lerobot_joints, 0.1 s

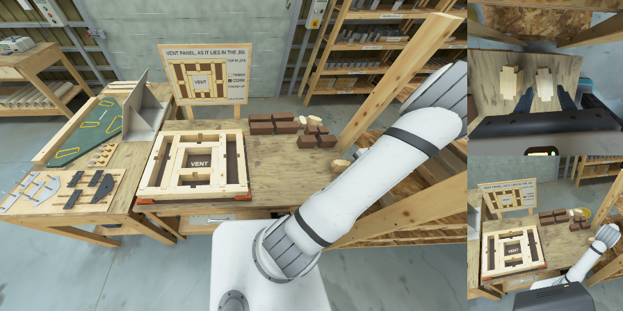R joints 55 34 106 0 40 26, 359 -430 94, 0 0 -100, -99 -15 0, 48. Torso joints 543. Base. Head -2 52. Camera -1 147 718, 62 -2 -79, -4 -100 0
{"j1.pos": 55.3, "j2.pos": 33.9, "j3.pos": 105.7, "j4.pos": 0.1, "j5.pos": 40.2, "j6.pos": 26.3, "grip.pos": 44, "t1.pos": 543.4, "forward.pos": 0.0, "left.pos": 0.0, "turn_left.pos": 0.0, "pan.pos": -2.1, "tilt.pos": 52.0}

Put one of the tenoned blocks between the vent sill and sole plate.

{"j1.pos": 55.2, "j2.pos": 35.8, "j3.pos": 105.9, "j4.pos": 0.1, "j5.pos": 38.2, "j6.pos": 25.9, "grip.pos": 44, "t1.pos": 543.4, "forward.pos": 0.0, "left.pos": 0.0, "turn_left.pos": 0.0, "pan.pos": -2.1, "tilt.pos": 51.8}
